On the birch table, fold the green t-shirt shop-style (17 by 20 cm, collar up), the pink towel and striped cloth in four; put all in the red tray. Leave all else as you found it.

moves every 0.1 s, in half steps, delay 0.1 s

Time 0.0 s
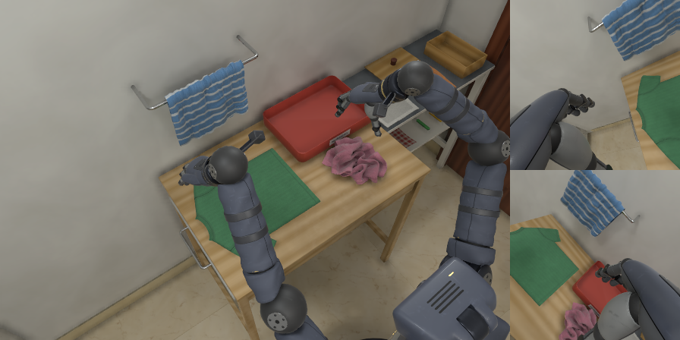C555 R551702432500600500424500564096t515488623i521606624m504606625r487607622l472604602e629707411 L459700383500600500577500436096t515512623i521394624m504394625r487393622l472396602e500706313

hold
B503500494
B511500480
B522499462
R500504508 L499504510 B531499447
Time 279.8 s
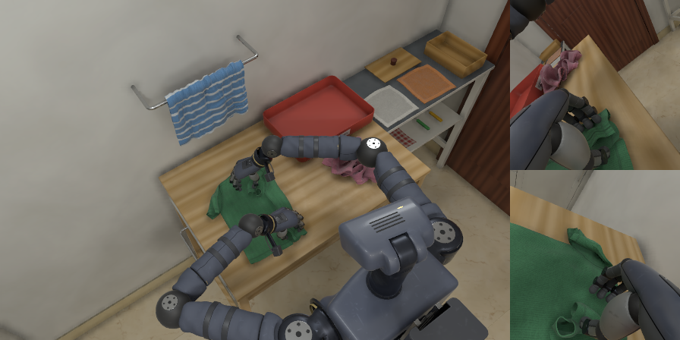C555 R466807452500600500401500489036t515521624i521572625m504572625r487573621l473575609e568756447 L505809406512599508418514444036t515478624i521427625m504427625r487427621l472425609e428761329

R468498479501484496500t500498500i500502500m500502500r500502500l500502500 L469500484494500509500t500503500i500498500m500498500r500498500l500498500
R467500477501488496500 L466500481496500507500e495484478
R467498475501492498500t500498500i500502500m500501500r500501500 L464498478497500505500t500502500i500498500m500498500r500498500l500498500
R467484477i500501500m500501500 L465488476497500503500
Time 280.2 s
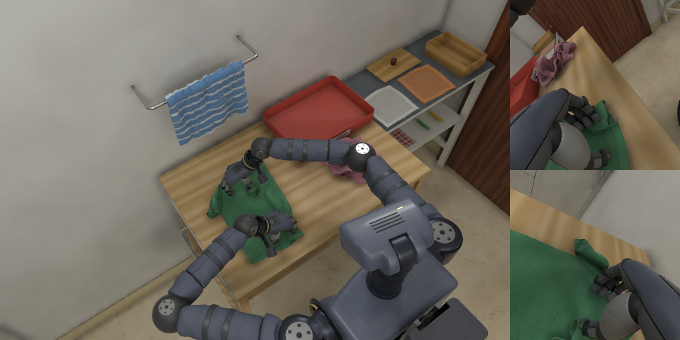C555 R459807447503600501402503480040t515520624i521574625m504574625r487575621l473577609e559757443 L498809402506600504418508444040t515481624i522425625m503425625r487425621l472423609e427758324

R469472477499502504500m500501500r500501500l500501500 L465478476499498502500t500502500r500498500l500498500
R471462478501504504500 L465472476500496500500l500499500
R470460480501506504500t500499500i500501500m500501500 L465466474500496500500i499499500m501499500l500499500
R471464478499506504500e477476484 L465468474500496500500
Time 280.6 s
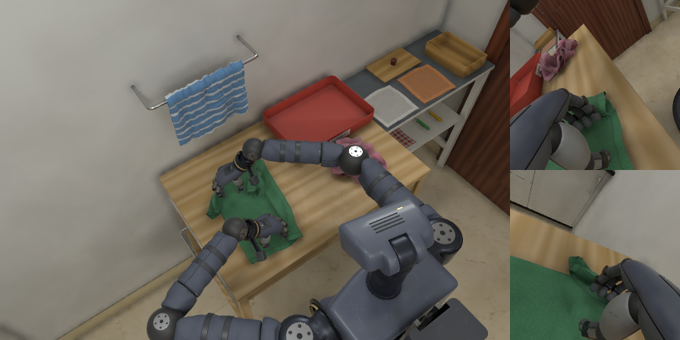C555 R451799442500600501402500482042t515519624i521575625m504575625r487576621l473578609e554754439 L489802396506600505419507442043t514482624i521424625m504424625r487423621l472421609e426757315

R470474480499506502500r500501500l500501500e478478480 L463476474500496500500t501501500i500499500l500499500
R472482480500504500500 L463482474500496500500m500499500
R474486481500504500500 L465484474500496500500
R475486483500504500500 L467484475500496500500
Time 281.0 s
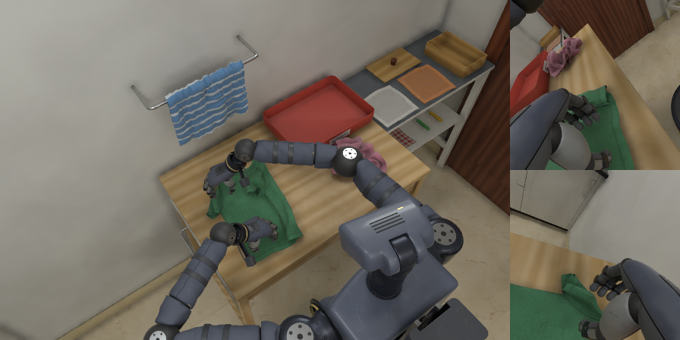C555 R446795438500600500401500485043t515518624i521576625m504576625r487576621l473578609e548751435 L482799392506600505421508439045t515483624i521423625m504423625r487423621l472421609e426756305

R479490484500504500500 L471488478i500499500r500499500
R481492487500504500500 L472490480500498500500
R483494487500504500500 L474492481501498498500
R483496487 L476494481501498498500
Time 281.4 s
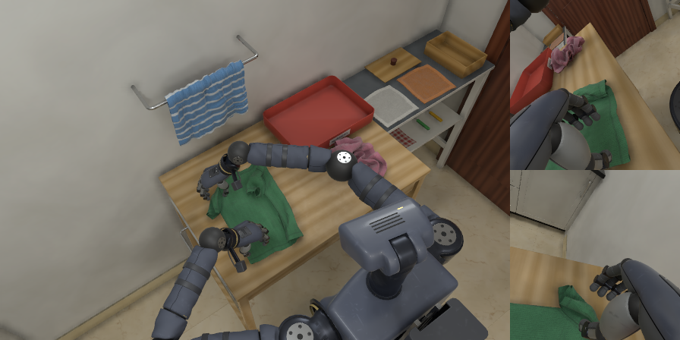C555 R441793435501600500401501488043t515518624i521576625m504576625r487577621l473578609e544750430 L475796387506600506422509438045t515483624i521423625m504423625r487422621l472421609e426756297

R486496490501502502500 L479494484
R491498494499502502500 L488496491500498500500
R498500499500502500500
hold
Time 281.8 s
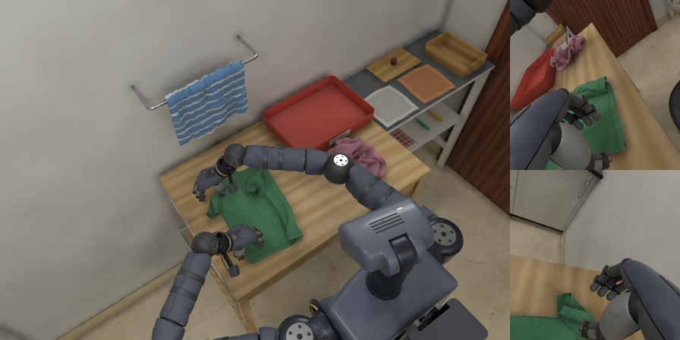C555 R440793434500600500401500490043t515518624i521576625m504576625r487577621l473578609e542750429 L473795385507600506423509437045t515483624i521423625m504423625r487422621l472421609e427756294

hold
R498506501501502498500 L499506502t500499500i500501500r500501500
R495514503501506498500 L497512505498502501500t500500501r500502500l500502500
R494524500499508496500 L494520509t500494500i500504500m500502500e496500509
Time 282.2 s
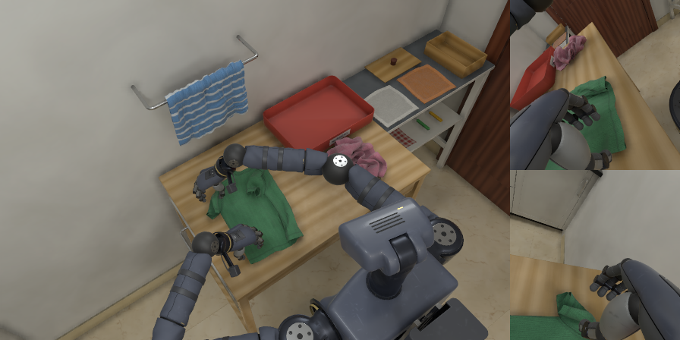C555 R439794434501600500400501491043t515518624i521576625m504576625r487577621l473578609e541750428 L473797385506600505422508438045t515483624i521423625m504423625r487423621l472421609e427756295

R493528502499510496500 L493526511t500498500i500503500m500503500r500502500l500503500e497500510
R493534502502510494500 L494530509499502502500t500490498i500505499m500503499
R493540502501508496500 L494534507t500501500i500501500m500502500l500501500
R494542500501506498500 L497536505i500499500
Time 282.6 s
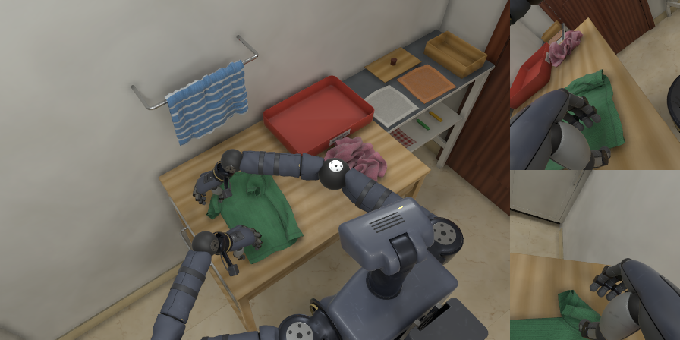C555 R438803435505600500400505499043t515518624i521576625m504576625r487577621l473578609e538753425 L471804387505600504422507438036t515477624i521427625m504426625r487425621l472424609e427757297

R498542501501504498500 L499538504
R500538500 L499534502i500499500
R500532500 L500528500
R500526500 L500522500
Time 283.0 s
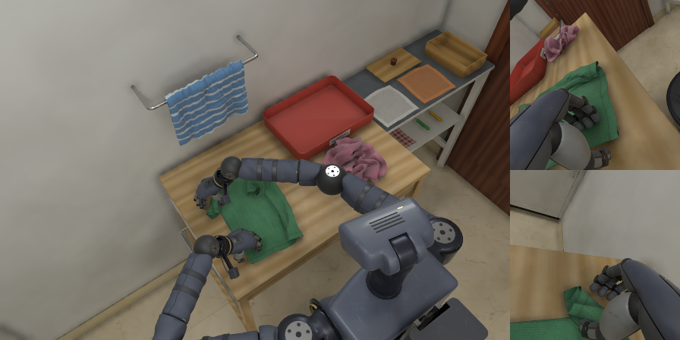C555 R437810434506600500400506500043t515518624i521576625m504576625r487577621l473578609e537757424 L471811388505600504422507438039t515480624i521426625m504426625r487425621l472424609e427760297

R500518500 L500516500
R502510501 L500508500
hold
hold
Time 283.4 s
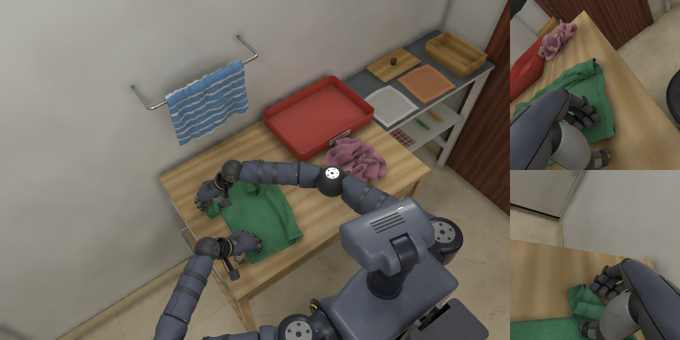C555 R438812434505600500400505500043t515518624i521576625m504576625r487577621l473578609e537759424 L471812388505600504422507438039t515480624i521426625m504426625r487425621l472424609e427760297

Rt500502500i500497500m500498500r500497500l500497500 Lr500503500l500502500
Rt501508499r500494500l500495500 L502506501t500499500i500501500r500501500l500501500
Rt502519496i500491499m500495499l500495500
Rt503529492i500485497m500493498r500496500l500496500
Rt501520495i500488498m500493499r500497500l500496500 Lt500497500i500503500m500503500r500502500l500502500
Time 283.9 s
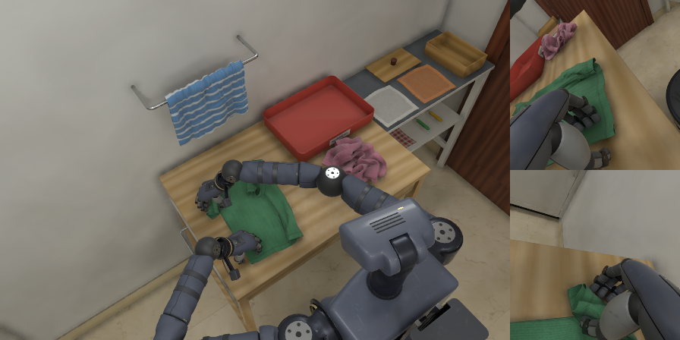C555 R437812434505600500400505500026t516531622i521571625m504572625r487571621l473574609e537759424 L471812388505600504422506438039t515480624i521427625m504426625r487426621l472425609e426760298

Rt501512496i500491498m500494499r500496500l500495500 L502506501t500490499i500505499m500503499r500506500l500505500
R502500501t499499501i500497500m500496500r500494500l500494500 Lt502475494i499512497m500507498
Rt499495503i500500501r500494500l500495500 Lt504462487i499518495m500510497r500504500l500504500
Rt499493503i500501501m500499501l500496500 Lt503472489m500509498r500504500l500504500
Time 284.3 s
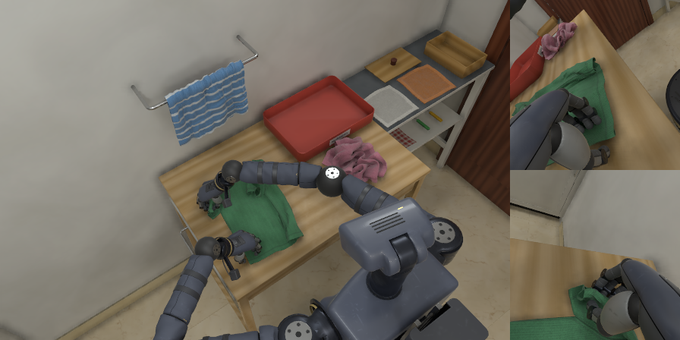C555 R438812434505600500400505500005t517543619i521562623m504565624r487566621l472567609e538759424 L471812388505600504422506438017t516465621i521435623m504432624r487431621l472429609e426760298

Rt499493503i500502501r500497500l500497500 L502500501t498519505i501490503m500495502r500497500l500497500
R500500500t499494502r500498500l500497500 Lt498528508i501487504
Rt500495502i500502501r500498500 Lt498528507m500495502r500498500l501498500
Rt500495501i500502501m500501500r500501500l500501500 Lt499511503i500493502
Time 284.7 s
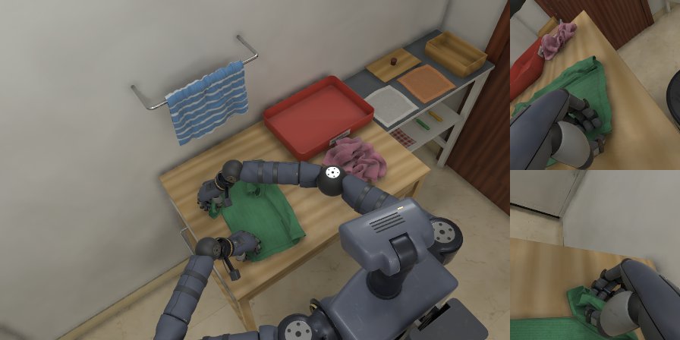C555 R438812435505600500400505500014t515535623i521563624m504565624r487561621l472563609e538759424 L472812388505600505422507438028t515473624i521428626m504430625r487430621l472428609e426760298

R500502500t500493501i500504501m500503501r500505500l500505500 L500506500t499507501i500499500
R500502500t500492501i500505501m500504501r500507500l500507500 Li500504499l500501500
Rt500493501r500506500l500506500
Ri500505501 Li500504499
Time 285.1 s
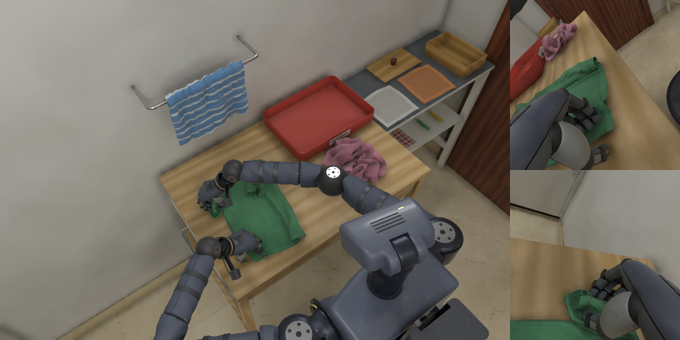C555 R438812435505600500400505500024t515527624i521566625m504567625r487568621l472569609e538759424 L472812388505600504422507438029t515475624i521430626m504431625r487431621l473429609e426760298

Rt500501500i500502500m500501500r500497500l500497500 Lt500500501i500504500m500503500r500503500l500503500
Rt500507499i500499500m500499500r500493500l500494500 Lt501492499i500506499r500506500l500505500
R500504500t501513497i500495499m500497499r500494500l500494500 Lt502476493i499513496m500506498l500505500
Rt501519495i500491498m500495499 Lt504462484i499520493m500510496r500505500l500505500
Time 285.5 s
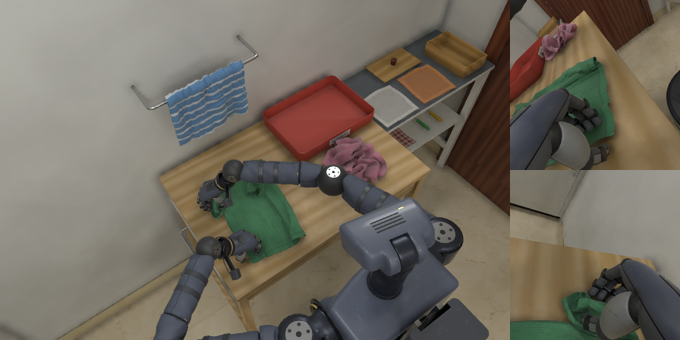C555 R438812435505600500400505500019t515532623i521565625m504567625r487563622l472565609e538759425 L471812388505600504422507438016t516467623i521438624m504435625r487436621l472433609e426760298

Rt501514496 L501504502t499505501i500497501m500499500r500498500l500498500
Rt500502500i500498500m500498500r500499500l500499500 Lt499518505i500491503m500496502
Rt500499501i500499500m500499500r500498500l500498500 Lt499516505i500492503r501500500l501500500
Rt500501500i500498500m500498500r500497500l500497500 Lt500499501i500499501m500500501r500505500l500505500
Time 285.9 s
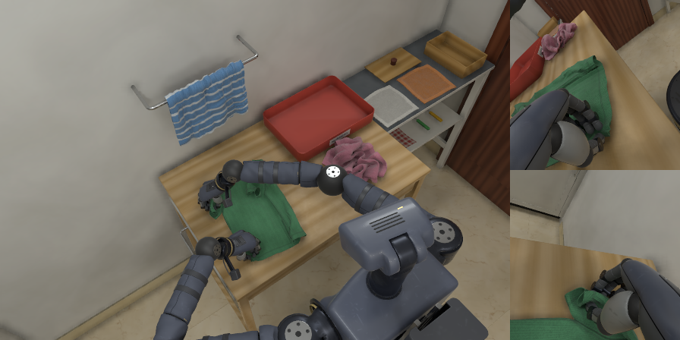C555 R438812435505600500400505500005t516542621i521560624m504563624r487562621l472564609e538759425 L472812388505600505422507438015t516466623i521437625m504435624r487435621l472432609e426760298

Rt500505498i500496499m500497499 L500504500t501488497i500507498m500504499
R502502501t502515493i499491497m500494498r500498500l500498500 L502506501t503475490i500514495m500508497
Rt502517492i499490496 Lt504466482i499519492m500511496r500502500l500503500
Rt502515494i499490497r500499500 Lt502481491i499511496m500506498
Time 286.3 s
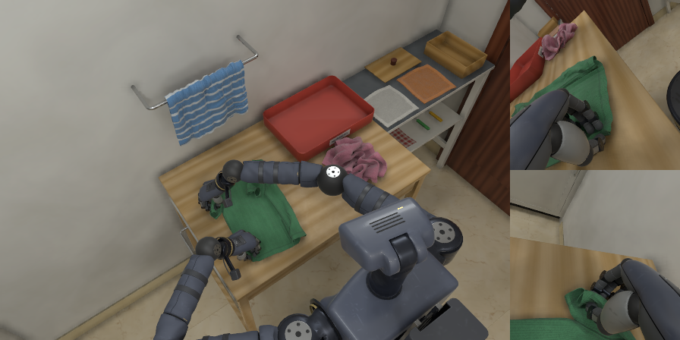C555 R438812434505600500400505500000t516544620i521559624m504559623r487559621l472561609e538759425 L472812388505600505422507438000t517455620i521442623m504440623r487440621l472438609e426760298

Rt502513495i500491497m500498500r500499500l500499500 L500502500t502483492r500502500
Rt503523488i500484494m501494498r500498500 Lt504476486i500518493m500507498r500502500l500502500
Rt504526486i500482493m501493498l500498500 Lt504474485r500502500
R502502501t504529483i499480492m501492497r500498500 Lt504473484i500520492m501508497r500502500l500502500
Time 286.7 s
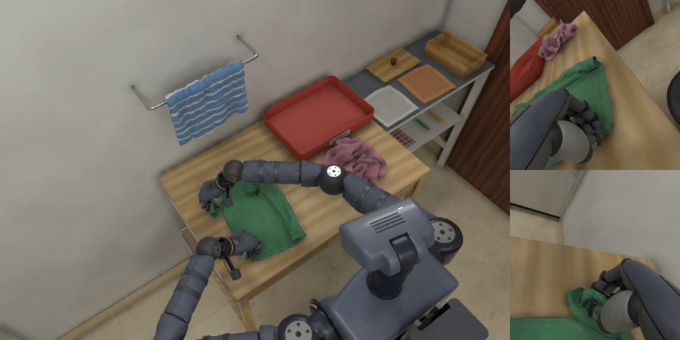C555 R439812435505600500400505500000t516546621i522559624m505558623r487557621l472559609e538759425 L472812388506600505422507438000t516453620i521441624m504443623r487442621l472441609e426760298

Rt504529482i498479491m500491497l500498500 L502504501t504473484i499521492m501508497r500502500l500502500
Rt504529482i497478491r500498500l500498500 Lt504473483i498522491m501509497r500502500l500502500
Rt504529482m500490496r500498500l500498500 L502504501r500503500l500502500
Rr500498500l500498500 Lt503473483i495521491m500510496l500502500
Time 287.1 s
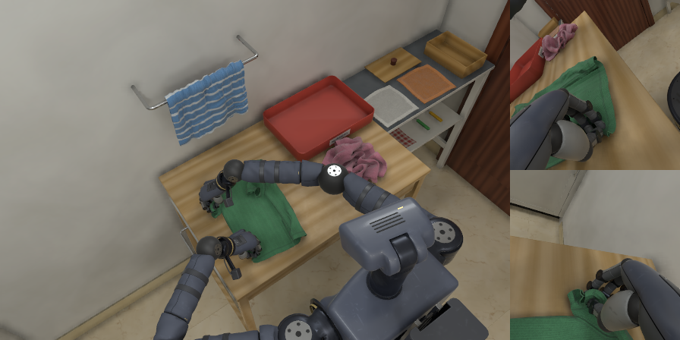C555 R439812435505600500400505500000t516549620i527557625m504558624r487555622l472557609e539759426 L472812389506600505422507438000t515451619i520441625m504443624r487445622l472443609e426760299

Ri492479491m501489496 Li500524490
R502504501t504528482r500499500l500499500
Rr500499500l500499500 Lt504473483m501511495r500501500l501501500
Rt504528483m500488495r500498500l500498500 Lm501511495
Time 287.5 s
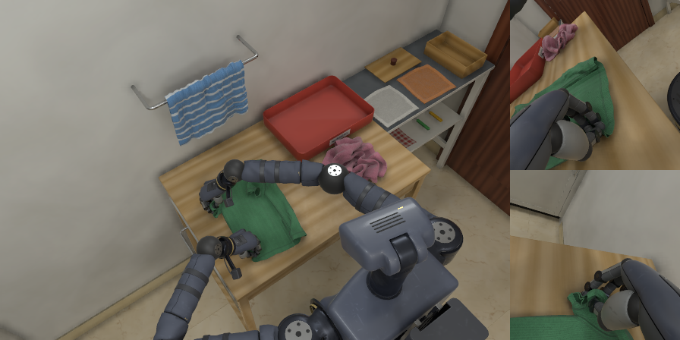C555 R439812435505600500400505500000t516551619i530555624m504558625r487553622l472555609e539759426 L473812389506600505422507438000t515450619i523442625m504443625r487447622l473445609e426760299

Li497523489r500501500l500501500
Lm500512495r500501500l500501500
Rt505526483m502487494r500499500 Lt505473482
Rl500499500 Ll500501500
Lt506472482i498524489r500501500
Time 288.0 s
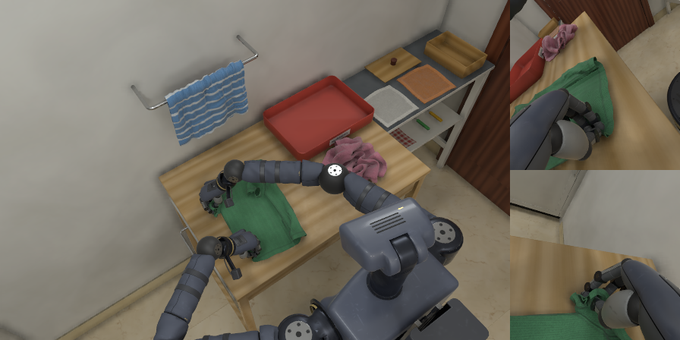C555 R439812435505600500400505500000t516553619i530555624m504558625r487552622l472553609e539759426 L473812389506600505422507438000t515450619i522442625m502444625r487448622l472446609e426760299

hold
hold
R498504499
R498502499e501492498 Li499525488
R500498500500498500500 L498504499
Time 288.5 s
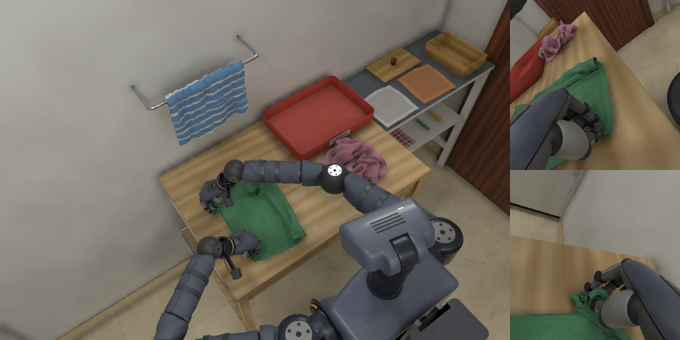C555 R439812435505600500400505500000t516553619i530555624m504559625r487552622l472553609e539758426 L472812389506600505422507438000t514450620i521442626m502444625r487449622l472447609e426760299

R502490501499498502500 L498500499
R504484501499498504500 L500496500m502512494
R506478502501496504500 L502492501499502502500l500501500
R509478504501496504500 L504488501
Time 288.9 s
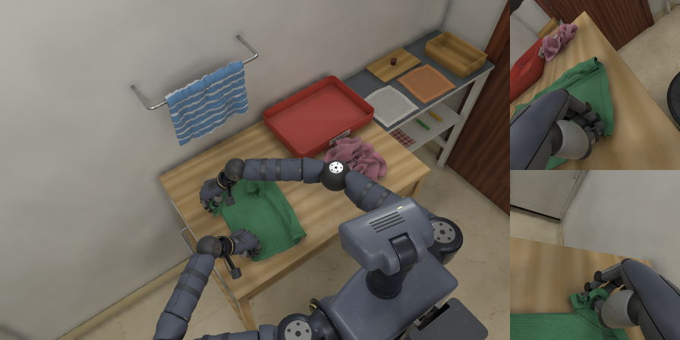C555 R440809435503600500400503498000t516553619i530555624m504559625r487552622l472553609e541756428 L472811389505600504421507439000t515449619i522442625m502444625r487449622l472447609e426760299

R511476505499496504500 L504488501498500501500r500501500
R513476505499494504500 L506488502498500501500
R517474507499492504500 L505486503
R521474508498490506500 L507486504499502504500
